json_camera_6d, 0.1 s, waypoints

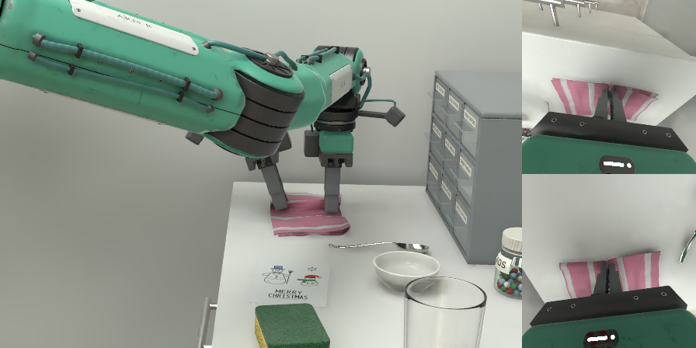R 110 45 1356, -2 96 27, 2 27 -96, 3. L 30 41 1361, 32 91 26, 3 -28 96, 7. Camera 440, 2 -96 -28
{"right": {"position": [0.110, 0.045, 1.356], "rotation": [1.000, 0.012, 0.022, 0.018, 0.272, -0.962], "gripper": 0.003}, "left": {"position": [0.030, 0.041, 1.361], "rotation": [-0.948, 0.293, 0.121, 0.034, -0.284, 0.958], "gripper": 0.007}}

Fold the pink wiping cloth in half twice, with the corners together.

{"right": {"position": [0.112, 0.004, 1.357], "rotation": [1.000, 0.017, -0.001, -0.006, 0.264, -0.964], "gripper": 0.000}, "left": {"position": [0.031, 0.000, 1.359], "rotation": [-0.949, 0.290, 0.128, 0.044, -0.279, 0.959], "gripper": 0.005}}
